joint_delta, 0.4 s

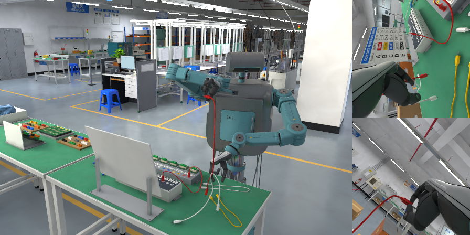R joints 125 23 -101 111 27 -99 98, 571 -100 570, 79 -21 -58, 56 -15 82, 0, tips 18 35 106, 19 56 108, 6 45 62. L joints 71 19 -90 95 28 -50 6, 530 -28 161, 56 15 -81, -26 97 0, 14, tips 15 -26 125, 15 -68 126, 6 -44 74. Torso joints 381. Base. Camera 1744 173 832, -91 -31 -28, -33 95 1

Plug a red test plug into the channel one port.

R500500500500500500500499t502516491i504482486m500500500 L417483491374339631539499t500500500i500500500m500500500
